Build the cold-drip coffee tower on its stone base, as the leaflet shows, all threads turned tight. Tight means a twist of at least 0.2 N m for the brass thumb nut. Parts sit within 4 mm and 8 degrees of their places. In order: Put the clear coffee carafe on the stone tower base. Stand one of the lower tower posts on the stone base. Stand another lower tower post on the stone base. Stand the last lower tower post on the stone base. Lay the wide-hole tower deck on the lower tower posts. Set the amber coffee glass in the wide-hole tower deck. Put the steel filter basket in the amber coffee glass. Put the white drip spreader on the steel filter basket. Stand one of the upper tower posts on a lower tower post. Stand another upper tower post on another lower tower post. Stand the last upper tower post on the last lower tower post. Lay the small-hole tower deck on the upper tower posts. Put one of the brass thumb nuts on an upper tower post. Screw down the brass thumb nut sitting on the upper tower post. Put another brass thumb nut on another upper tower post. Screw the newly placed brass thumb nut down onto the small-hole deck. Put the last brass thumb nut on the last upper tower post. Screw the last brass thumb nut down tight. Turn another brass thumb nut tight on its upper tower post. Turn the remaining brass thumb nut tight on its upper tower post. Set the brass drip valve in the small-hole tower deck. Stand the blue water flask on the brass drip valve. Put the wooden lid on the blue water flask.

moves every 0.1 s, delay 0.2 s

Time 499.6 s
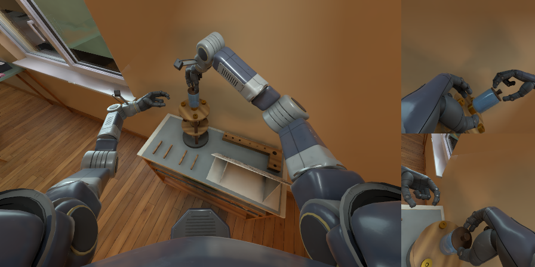C555 R493592387500600500453500588040t515519625i524574625m506575625r490540566l479539559e564568319 L456612383598500482482500402044t514483624i524424625m506424626r490459566l479461559e420602292 E499555

R532490462e535509490
R534496460e537510487
R532499462
R527500466
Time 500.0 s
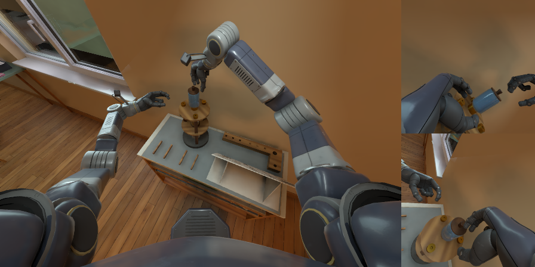C555 R504586374500600501454499589040t515519625i524574625m506575625r490540566l479539559e579571315 L456612383598500482482500402044t514483624i524424625m506424626r490459566l479461559e420602292 E499555

R520500474
R513501483
R506501491
R502500496
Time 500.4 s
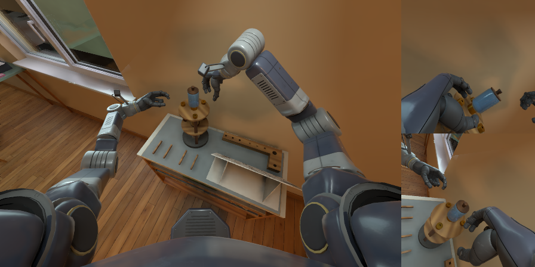C555 R515586361500600501453499589040t515519625i524574625m506575625r490540566l479539559e588575310 L456612383598500482482500402044t514483624i524424625m506424626r490459566l479461559e420602293 E499555

hold
hold
hold
hold
